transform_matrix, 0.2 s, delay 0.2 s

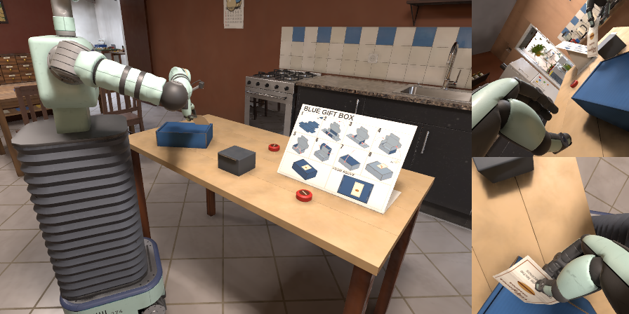R 457 3 183, 52 63 -58, -37 -45 -81, 0, tips 13 33 104, 18 40 105, 4 42 105. L 434 347 149, 36 -39 -85, -58 62 -53, 29, tips 13 -18 105, 18 -60 105, 4 -60 105. Base. Camera 165 -1244 545, 34 85 -41, 93 -37 1
right matrix: 0.769 -0.372 0.521 0.457 -0.640 -0.446 0.626 0.003 -0.001 -0.814 -0.580 0.183; gripper: 0.000; thumb: 0.013 0.033 0.104; index: 0.018 0.040 0.105; middle: 0.004 0.042 0.105
left matrix: -0.729 -0.582 0.360 0.434 -0.684 0.619 -0.386 0.347 0.002 -0.528 -0.849 0.149; gripper: 0.029; thumb: 0.013 -0.018 0.105; index: 0.018 -0.060 0.105; middle: 0.004 -0.060 0.105
base: 0.000 0.000 0.000

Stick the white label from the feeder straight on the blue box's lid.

right matrix: 0.859 -0.295 0.419 0.440 -0.513 -0.495 0.702 0.102 0.000 -0.817 -0.576 0.183; thumb: 0.016 0.049 0.098; index: 0.016 0.030 0.100; middle: 0.003 0.038 0.103
left matrix: -0.730 -0.582 0.360 0.433 -0.684 0.618 -0.388 0.348 0.003 -0.529 -0.849 0.149; gripper: 0.030
